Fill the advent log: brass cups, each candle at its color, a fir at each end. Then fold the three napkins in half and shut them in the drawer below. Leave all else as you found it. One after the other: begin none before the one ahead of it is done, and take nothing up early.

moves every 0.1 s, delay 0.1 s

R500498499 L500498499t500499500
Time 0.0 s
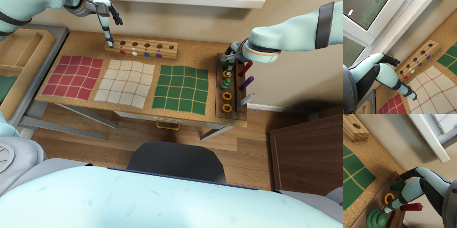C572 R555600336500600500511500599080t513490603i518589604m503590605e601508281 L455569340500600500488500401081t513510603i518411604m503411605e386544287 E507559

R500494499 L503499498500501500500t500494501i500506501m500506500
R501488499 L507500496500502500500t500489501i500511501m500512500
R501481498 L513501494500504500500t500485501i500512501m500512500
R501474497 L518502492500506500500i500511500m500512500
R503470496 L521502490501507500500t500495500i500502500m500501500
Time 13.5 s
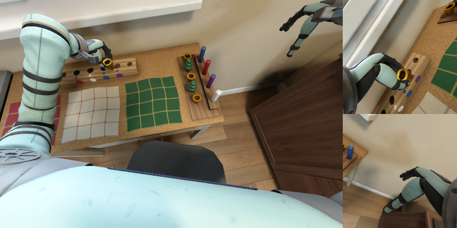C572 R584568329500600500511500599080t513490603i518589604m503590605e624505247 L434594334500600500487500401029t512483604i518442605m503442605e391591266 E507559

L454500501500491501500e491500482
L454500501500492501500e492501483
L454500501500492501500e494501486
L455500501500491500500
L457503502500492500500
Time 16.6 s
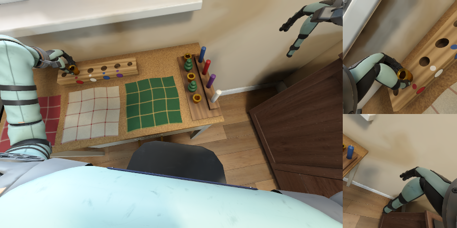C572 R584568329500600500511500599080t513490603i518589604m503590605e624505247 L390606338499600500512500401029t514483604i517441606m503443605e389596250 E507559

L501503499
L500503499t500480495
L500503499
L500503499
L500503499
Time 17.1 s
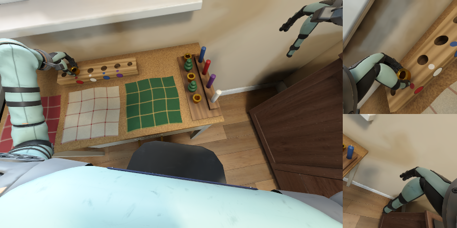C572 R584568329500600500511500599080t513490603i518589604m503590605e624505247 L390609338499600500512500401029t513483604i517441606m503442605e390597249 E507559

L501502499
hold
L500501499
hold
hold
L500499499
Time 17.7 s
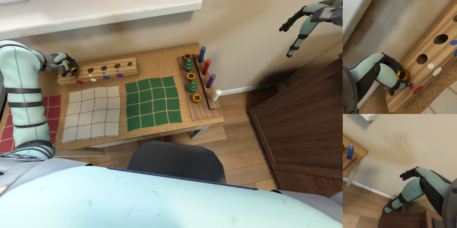C572 R584568329500600500511500599080t513490603i518589604m503590605e624505247 L390610338499600500512500401029t513483604i517442606m503442605e390598249 E507559

hold
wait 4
Lt500490498i500507498m500503499
Lt500499500i500501500m500501500
Lt500501500i500499500m500499500
Lt500501500i500498500m500498500
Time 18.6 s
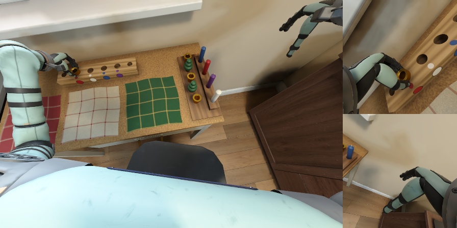C572 R584568329500600500511500599080t513490603i518589604m503590605e624505247 L390610338499600500512500401031t512485605i517441606m503442605e390598249 E507559

Lt500501500i500497500m500497500
Lt500502500i500497500m500497500
Lt500508500i500489500m500491500
Lt500508500i500487500m500490500
Lt500505500i500487499
Lt500501500i501491499
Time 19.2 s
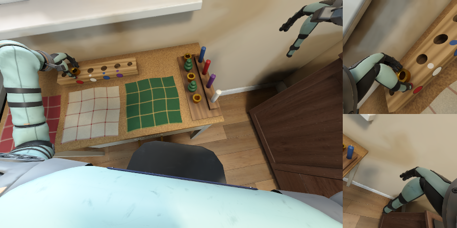C572 R584568329500600500511500599080t513490603i518589604m503590605e624505247 L390610338499600500512500401049t512492605i517430606m503432605e390598249 E507559

Li501498500
Li500503500m501498500
Li500505501
Li500504500
hold
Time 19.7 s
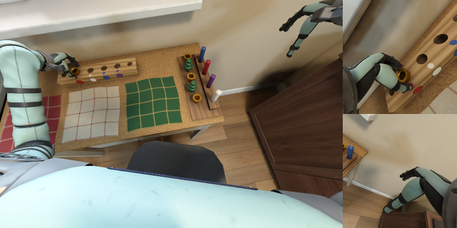C572 R584568329500600500511500599080t513490603i518589604m503590605e624505247 L390610338499600500512500401051t512492605i518428605m504430605e390598249 E507559

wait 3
Lm499500500
L500499499
hold
hold
L500491498
L501483498
L506476498
L512472496
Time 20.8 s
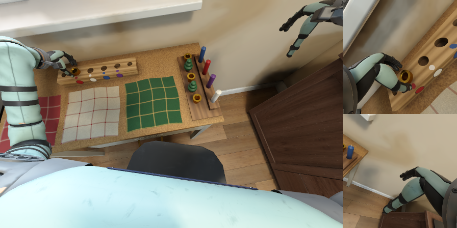C572 R584568329500600500511500599080t513490603i518589604m503590605e624505247 L391605337499600500512500401050t512492605i518430605m503429605e389596249 E507559

L522472494
L532475492500501499500
L539481493500504499500e498493512
L542487495500507499500e502496515
L544491497500509499500e503496517
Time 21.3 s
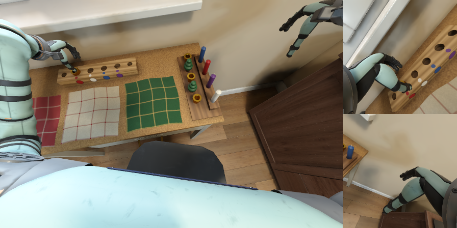C572 R584568329500600500511500599080t513490603i518589604m503590605e624505247 L407593335499600500508500400050t512492605i518430605m503429605e385590254 E507559

L544493498500510499500e504496518
L544493498500510499500e506496520
L545493497500510499500e508496522
L545493497500510499500e510496524
L545494497500510499500e512497525
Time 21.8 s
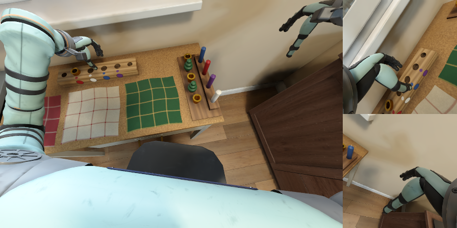C572 R584568329500600500512500599080t513490603i518589604m503590605e624505247 L431590334500600500490500401050t512492605i518430605m503429605e387587264 E507559

L545495496500511499500e515499525
L544497494500512499500e517501524
L544498493500512499500e520502523
L545498493500512499500e523503523
L545498493500511499500e525503522
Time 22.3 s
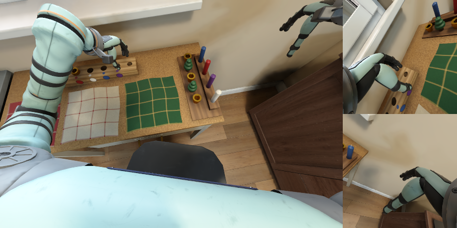C572 R584568329500600500511500599080t513490603i518589604m503590605e624505247 L456589331500600500469500405050t512492605i518430605m503429605e395586277 E507559

L544498493500511499500e527504521
L544498493500512499500e529504520
L544499492500512499500e530504519
L543498489500512499500e530504516
L541498486500512499500e530503514
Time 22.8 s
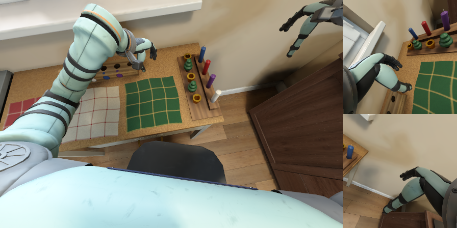C572 R584568329500600500511500599080t513490603i518589604m503590605e624505247 L481589328500600500449500414050t512492605i518430605m503429605e409587289 E507559

L539498482500512499500e529503511
L538498478500513499500e528503509
L538498476500513500500e529503508
L537499476500513500500e531503506
L537499477500513499500e531503505
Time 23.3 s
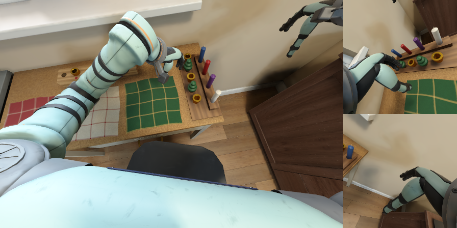C572 R584568329500600500511500599080t513490603i518589604m503590605e624505247 L503589317499600500429499429050t512492605i518430605m503429605e425588296 E507559

L537499477500513499500e531503503
L535502478500512499500e530505499
L530507481500510499500e526509494
L522520487500506500500e517518486
L513531493500503500500
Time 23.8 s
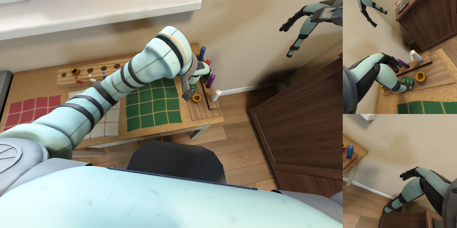C572 R584568329500600500511500599080t513490603i518589604m503590605e624505247 L522592306500600500416500446050t512492605i518430605m503429605e442590297 E507559

L506532496
L502526497
L500517499
L499509500
L499504499
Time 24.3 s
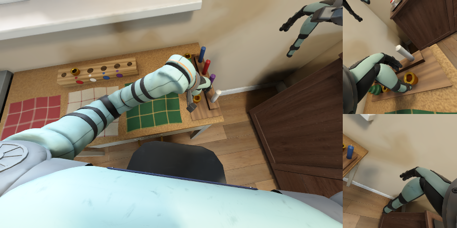C572 R584568329500600500511500599080t513490603i518589604m503590605e624505247 L525607305500600500415500447050t512492605i518430605m503429605e442599288 E507559

hold
hold
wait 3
L498498500
hold
hold
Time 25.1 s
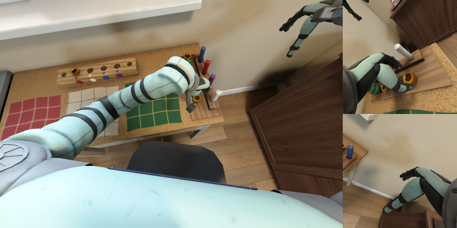C572 R584568329500600500511500599080t513490603i518589604m503590605e624505247 L525607305500600500415500447050t512492605i518430605m503429605e442600287 E507559

hold
L499503499
L499508499
L499511499
L499512499
L499509499
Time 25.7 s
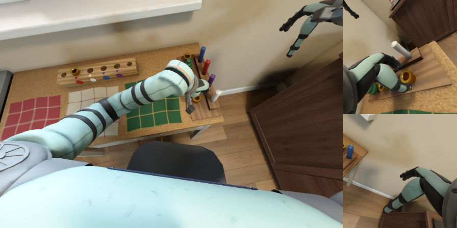C572 R584568329500600500511500599080t513490603i518589604m503590605e624505247 L525611305500600500415500447050t512492605i518430605m503429605e440601286 E507559

L499506499
hold
hold
hold
Lt501496500i500505500m500505500
hold
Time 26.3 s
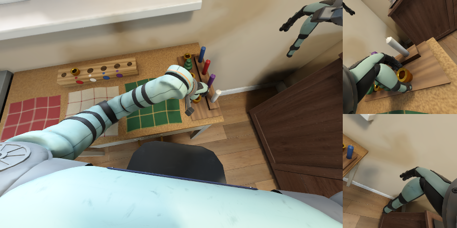C572 R584568329500600500511500599080t513490603i518589604m503590605e624505247 L525614305500600500415500447050t512492605i518430605m503429605e439603284 E507559

Lt500496500i500505500
Lt500496500i500505500m500505500
Lt500496500i500505500m500505500
Lt500496500i500505500m500505500
Lt500496500i500504500m500505500
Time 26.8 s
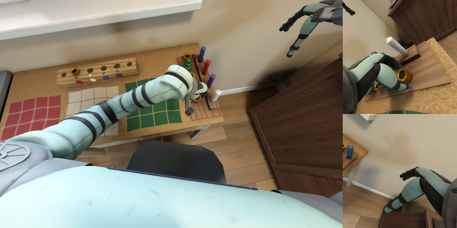C572 R584568329500600500511500599080t513490603i518589604m503590605e624505247 L525614305500600500415500447037t513487605i518437605m503436605e439603284 E507559

Lt500496500i500505500m500505500
Lt500500499i500499500m500505500
Li500499500m500505500
Lt500495500i500503500m501500500
Lt501487499i500508499m501502499
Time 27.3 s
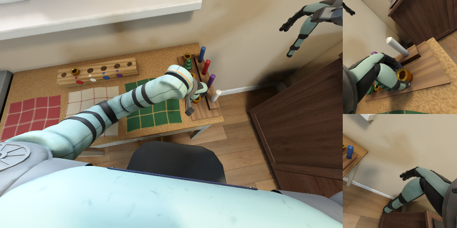C572 R584568329500600500511500599080t513490603i518589604m503590605e624505247 L525614305500600500415500447032t513486604i518439605m503443605e439603284 E507559

Lt501486498
Lt501489498
Lt501488498i499508498m500504499
Lt501487497i499509497m500505498
Lt501486497
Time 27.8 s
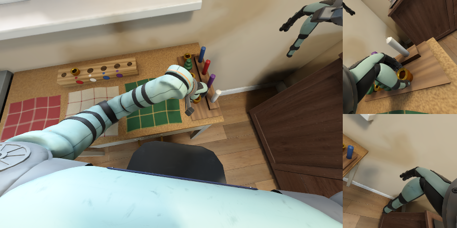C572 R584568329500600500511500599080t513490603i518589604m503590605e624505247 L525614305500600500415500447029t513483605i518441606m504442605e439603284 E507559

hold
Lt501485497i500509498
L499494499i500510498
L499487499e504498503
L498478499t501484496
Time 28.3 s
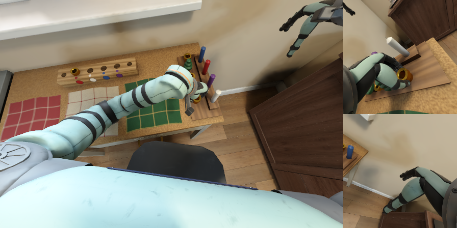C572 R584568329500600500511500599080t513490603i518589604m503590605e624505247 L525614305500600500415500447029t513483605i518441605m504442605e440602284 E507559

L497470500
L492465504t501483496i499511497
L485463509t501482495i499512497m500506498
L478467513500498500500t502481495i499513497
L471476516500494500500
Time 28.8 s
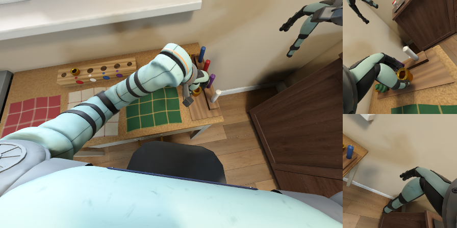C572 R584568329500600500511500599080t513490603i518589604m503590605e624505247 L521598307500600500415500447029t513483604i518441605m504442605e441595292 E507559

L466485518500491500500e476492504
L463493520500488500500e473498497
L461497520500486500500e470499495
L460499520500485500500e470498493
L460499520500485500500e472498492
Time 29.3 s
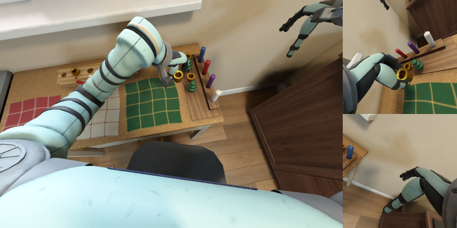C572 R584568329500600500511500599080t513490603i518589604m503590605e624505247 L503591318501600500426500432028t513482604i518441606m503442605e427591294 E507559

L460499520500485501500e474498491
L459499517500485501500e474498490
L458499513500486500500e473498487
L458500510500487500500e473498484
L457500509500488501500e474498482
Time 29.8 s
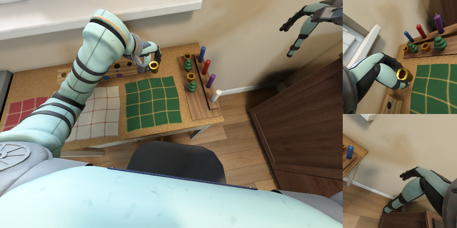C572 R584568329500600500511500599080t513490603i518589604m503590605e624505247 L480591328501600499448500414028t513482604i518441606m503442605e411590288 E507559

L456500508501488501500e475498481
L456500507501488501500e476499481
L456500507500488500500e479499481
L456500507500488500500e481498481
L456500507500488501500e484498481
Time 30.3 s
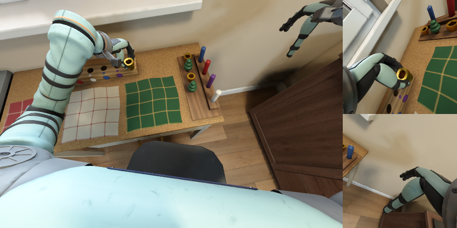C572 R584568329500600500511500599080t513490603i518589604m503590605e624505247 L456592333501600500470500405028t513482604i518441606m503442605e397589276 E507559

L456500506500489501500e486499481
L456501505500490501500e487500481
L457502504500490500500e489501481
L456502504500490500500e491501482
L456502503500490501500e493501483
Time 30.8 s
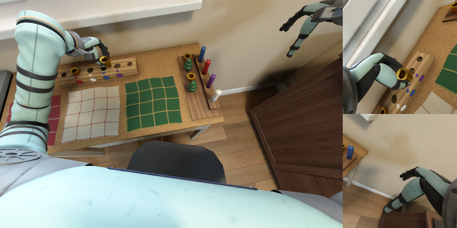C572 R584568329500600500511500599080t513490603i518589604m503590605e624505247 L431593336501600499490500400028t513482604i518441606m503442605e388589265 E507559

L458504503500491501500e496503485
L460508505501492501500
L467513505500494501500
L478516504500497501500
L488515503
